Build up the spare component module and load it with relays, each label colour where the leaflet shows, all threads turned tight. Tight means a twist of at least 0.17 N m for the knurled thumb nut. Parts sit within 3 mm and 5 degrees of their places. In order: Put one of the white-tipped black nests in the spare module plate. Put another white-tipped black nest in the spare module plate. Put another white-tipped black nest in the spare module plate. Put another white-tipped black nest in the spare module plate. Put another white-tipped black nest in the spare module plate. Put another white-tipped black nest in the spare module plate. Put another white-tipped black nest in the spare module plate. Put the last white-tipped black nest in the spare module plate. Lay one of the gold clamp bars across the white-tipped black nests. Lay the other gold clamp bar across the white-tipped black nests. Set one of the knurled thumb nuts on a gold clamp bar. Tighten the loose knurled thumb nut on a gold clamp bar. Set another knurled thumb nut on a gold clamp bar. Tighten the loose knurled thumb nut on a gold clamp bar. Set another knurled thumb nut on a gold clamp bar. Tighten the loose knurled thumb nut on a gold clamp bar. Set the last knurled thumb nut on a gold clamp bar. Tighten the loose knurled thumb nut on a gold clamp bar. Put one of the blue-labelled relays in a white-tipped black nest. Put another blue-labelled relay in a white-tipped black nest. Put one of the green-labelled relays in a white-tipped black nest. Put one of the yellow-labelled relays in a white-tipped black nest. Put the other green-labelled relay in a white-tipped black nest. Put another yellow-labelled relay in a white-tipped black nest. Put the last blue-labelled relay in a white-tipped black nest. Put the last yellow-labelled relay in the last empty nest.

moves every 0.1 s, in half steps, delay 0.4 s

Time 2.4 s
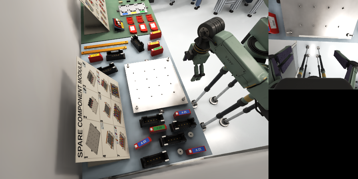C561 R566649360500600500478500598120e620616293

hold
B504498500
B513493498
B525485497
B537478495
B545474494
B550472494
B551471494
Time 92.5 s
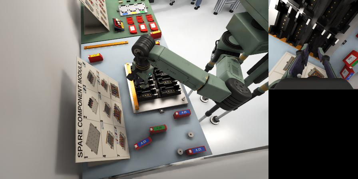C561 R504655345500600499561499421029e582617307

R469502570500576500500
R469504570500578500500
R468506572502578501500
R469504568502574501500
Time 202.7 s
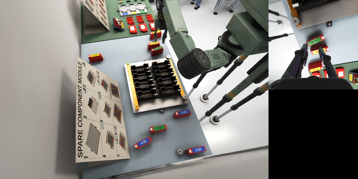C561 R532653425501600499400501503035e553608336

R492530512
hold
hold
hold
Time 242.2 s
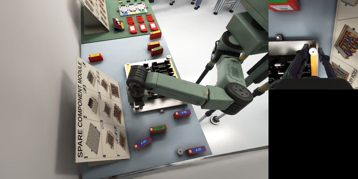C561 R497666318499600500403499475030e586620304

R500498500500502500490
hold
R500500500
hold
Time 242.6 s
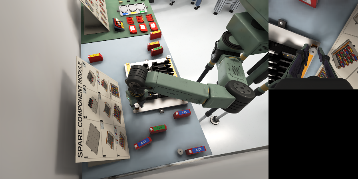C561 R497666318499600500415499447030e586618305

R500500500500508500500
R500500500500546500500
R500500500500588500500
R500500500500608500500
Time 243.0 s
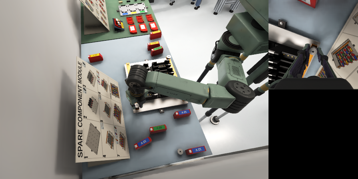C561 R497666318499600500415499448023e586618305

R500500500500614500500
R500502500500612500500
R500502500500610500500
R500502500498610501500
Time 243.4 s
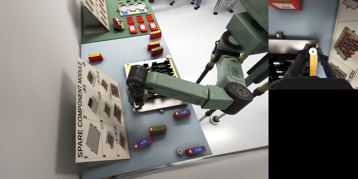C561 R497666318499600500400499491022e586620304

R500502500498614501500
R500502500500614500500
R498502499500606500500
R498502499500564500500
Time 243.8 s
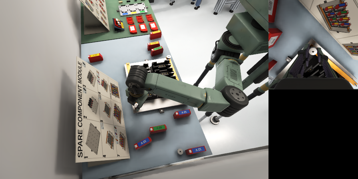C561 R497666318500600501427499568022e585624303

R498502499500522500507
hold
R500500500
hold
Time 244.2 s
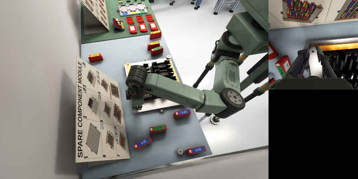C561 R498666318500600501497499600022e584628303

R500500500499492502500
R500500500500454500500
R500500500500410500500
R500500500500392500500e505476504
